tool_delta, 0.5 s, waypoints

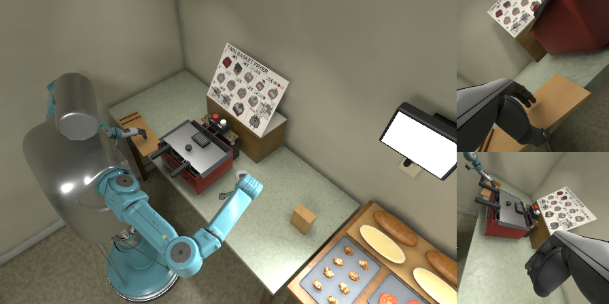R 40 1007 606, 0 100 0, -2 0 100, 0, tips 21 44 81, 17 48 124, 6 44 75. L -515 1315 1124, 22 96 16, -77 27 -58, 60, tips 15 -9 124, 21 -84 126, 4 -84 125. Base. Camera 2139, -1 78 62, 100 1 0

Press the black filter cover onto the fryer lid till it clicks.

R500500500t500500500i500501500m500500500 L501482485500500500499t500499500i500500500m500500500 B500500500
